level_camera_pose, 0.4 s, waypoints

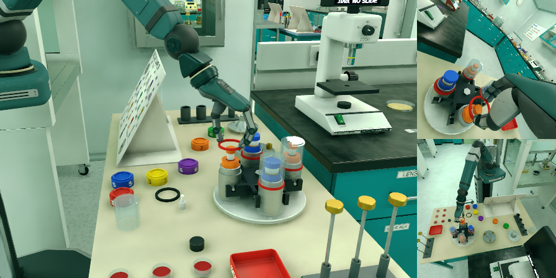R 54 320 769, 0 100 0, 92 0 -40, 40, tips 15 19 124, 21 73 125, 4 75 125. Base. Camera 485, 0 39 92, 100 0 0
R513580442500600500592500460040t500500500i500500500m500500500 B500500500

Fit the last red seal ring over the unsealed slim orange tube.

R513587442500600500592500460025t501507499i500496499m500497499
